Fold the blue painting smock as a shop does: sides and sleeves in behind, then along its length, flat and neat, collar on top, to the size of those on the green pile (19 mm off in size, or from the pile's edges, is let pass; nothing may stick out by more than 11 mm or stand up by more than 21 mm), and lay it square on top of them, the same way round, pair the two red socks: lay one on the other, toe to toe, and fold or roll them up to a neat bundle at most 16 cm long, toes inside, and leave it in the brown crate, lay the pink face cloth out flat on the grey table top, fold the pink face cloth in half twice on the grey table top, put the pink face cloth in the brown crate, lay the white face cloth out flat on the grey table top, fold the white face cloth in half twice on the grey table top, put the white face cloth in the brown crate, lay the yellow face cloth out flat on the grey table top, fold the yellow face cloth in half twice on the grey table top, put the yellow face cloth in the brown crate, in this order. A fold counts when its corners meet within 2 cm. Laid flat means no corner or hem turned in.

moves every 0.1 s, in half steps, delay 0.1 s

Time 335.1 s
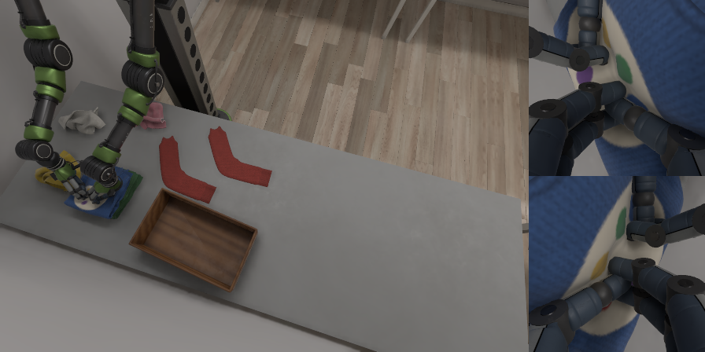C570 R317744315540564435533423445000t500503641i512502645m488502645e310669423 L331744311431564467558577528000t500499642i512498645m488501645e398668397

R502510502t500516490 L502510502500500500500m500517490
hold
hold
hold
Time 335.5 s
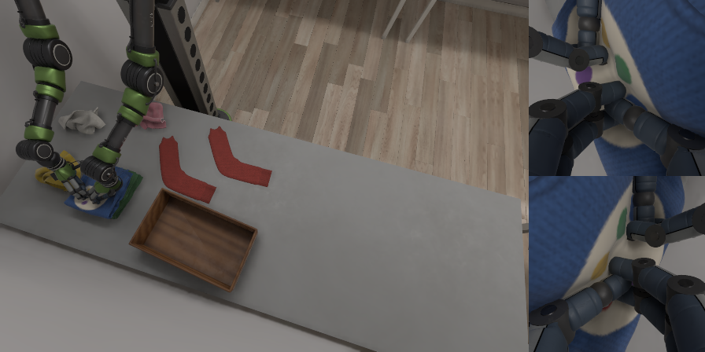C570 R317745314540564435533423445000t500503641i512502645m488502645e310669423 L331744311431565467558576528000t500499642i512498645m488501645e398668396

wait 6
R501496504t500512492i500487493m500487493 L501496504t500487491i500512493m500514492
R501482504t500497499i500500498m500500498 L501482504t500502498i500499498m500499497
R501470504t500482503i500515501m500515501 L501472504t500519503i500485501m500483501
R501462504t500476504i500515501m500516501 L501464504t500520504i500484502m500477502
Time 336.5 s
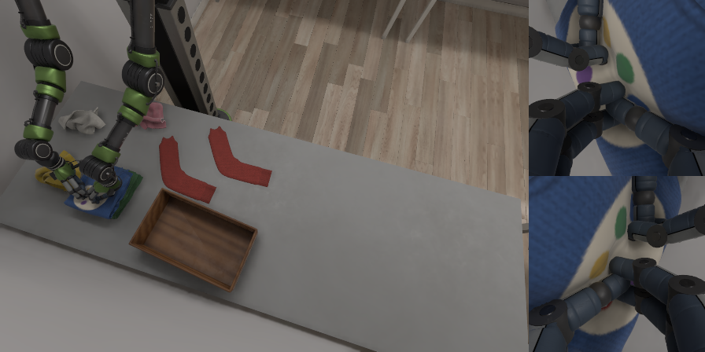C570 R317742315540565435533424445000t500500641i512504644m488504644e310670425 L331742311431565467558576528000t500502641i512496644m488498644e399669398

R503460507t500472505i500518502m500521502 L501458506t500526505i500481503m500478503
R502460511t500477503i500512502m500513502 L505458509t500521503
R497466528496500499500t500483501i500507501m500507501 L518466523497498504500t500516501m500495500
R493474550494502497500i500505501 L532474538497498506500t500510500
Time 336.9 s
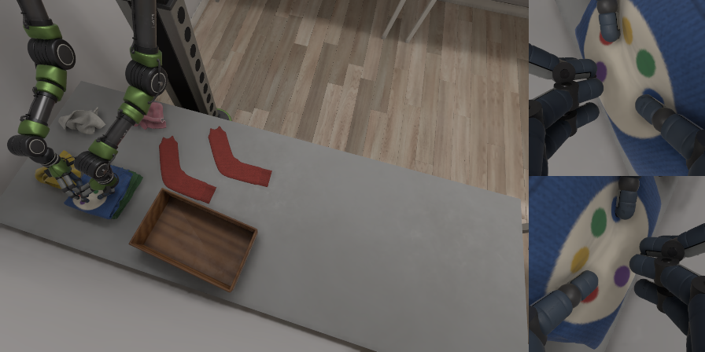C570 R318736316540564435534423445031t500473646i512519646m488522646e311671427 L332736311431564467558576528031t500527646i512480646m488477647e400671400

R490480567492504497500t500501500 L544480552497498508500t500499500
R492480572490504496500t500507500i500501500 L547480555494498509500t500493500
R492480572491502494500t500508500 L547480557494496509500
R492480572491502494500t500506500 L545480556496496510500t500495500
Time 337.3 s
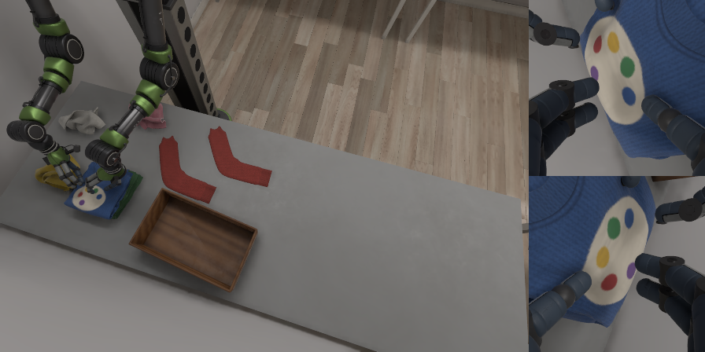C570 R316732327540561431531420448034t500472646i512523647m488523647e311677440 L339732320429561464554580527033t500528646i512477647m488477647e406677411

R490480571493504495500 L545482555497496508500
R492482572493504495500 L545482555497498508500
R492482572493504495500 L545482555494498509500
R492482570492502497500 L544482552496498510500
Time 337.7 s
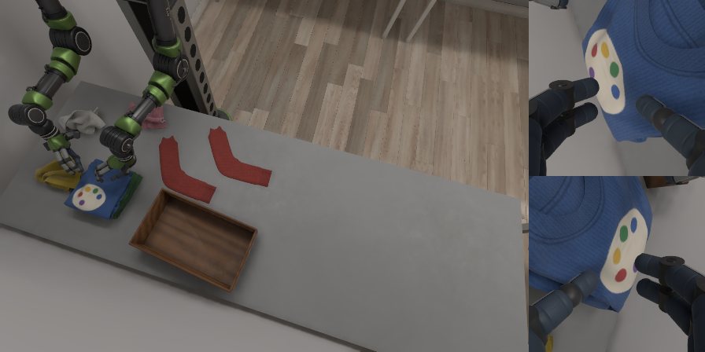C570 R314729339540556428527417451030t500476646i512523647m488523647e312682454 L347729330427556461550583526030t500524646i512477647m488477647e414681424

R496486548 L532486536497498506500
R498494524496500499500 L515492519
hold
hold
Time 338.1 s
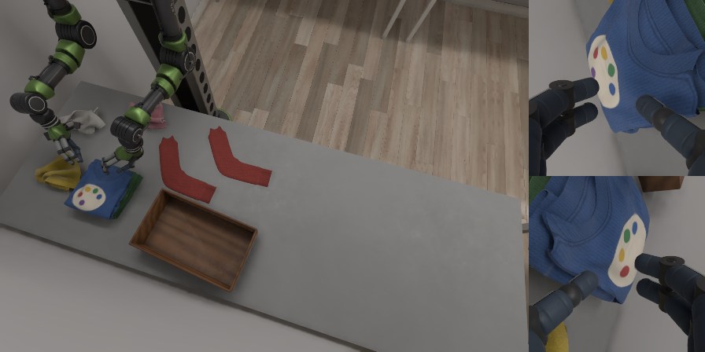C570 R313727347540553426526415453030t500476646i512523647m488523647e314683464 L352727336426553460547585525030t500524646i512477647m488477647e418683433

hold
hold
hold
R501496504
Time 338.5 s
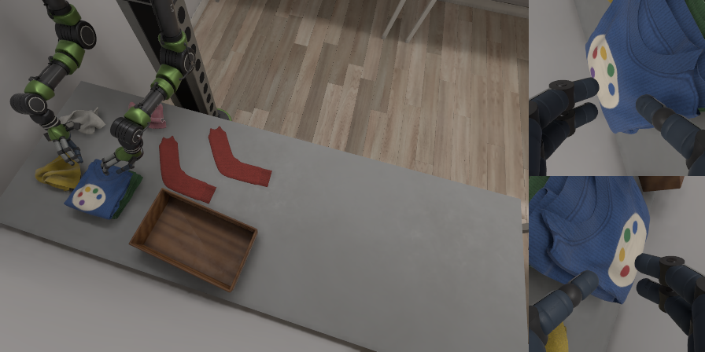C570 R313727347541553426526415453030t500476646i512523647m488523647e314683464 L352727335426553460547585525030t500524646i512477647m488477647e418683433

hold
hold
hold
B500503500
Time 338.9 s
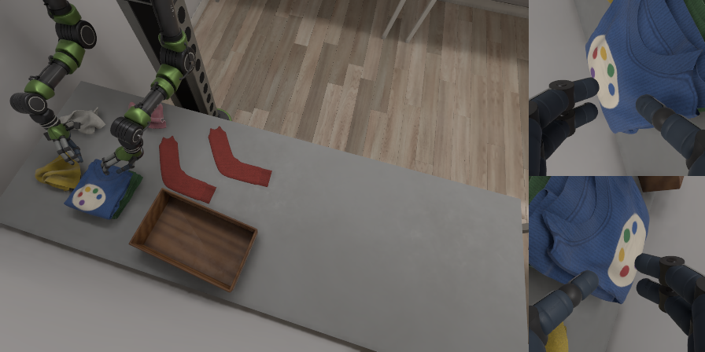C570 R313727347541553426526415453030t500476646i512523647m488523647e314683465 L352727335426553460547585525030t500524646i512477647m488477647e418683433

B498511500
B496523500
B494536500
R512496502 B492546500
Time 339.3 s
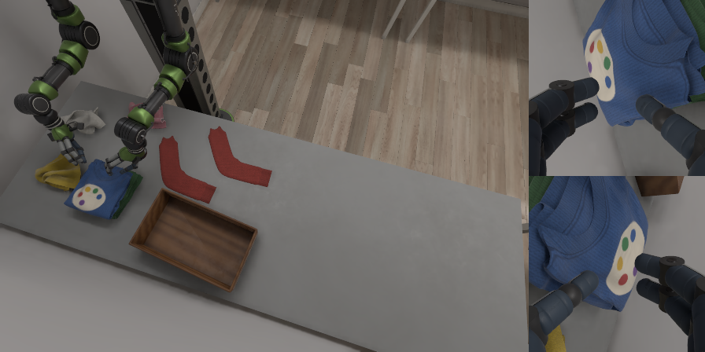C570 R318727346541553426525415454030t500476646i512523647m488523647e319683464 L357727335426554460547584525030t500524646i512477647m488477647e423683433

B491554500
B490559500
B490561500
B490561500
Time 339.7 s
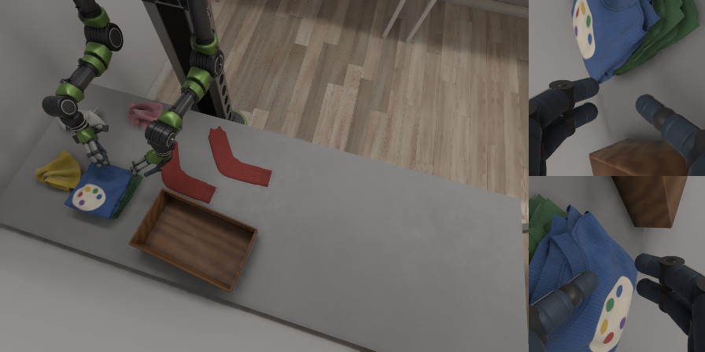C570 R348727343541553426526415453030t500476646i512523647m488523647e349683461 L387727331426553460547585525030t500524646i512477647m488477647e453683429

B490558500
B491552500
B493545500
B494536500
